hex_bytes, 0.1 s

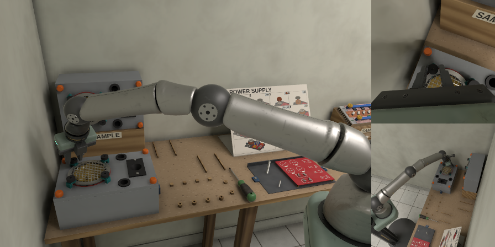R -343 514 745, -30 91 30, 74 3 67, 29. Base. Camera 670, 2 45 89, 100 -4 0

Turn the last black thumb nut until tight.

8027FB8047F0806550A61800800800
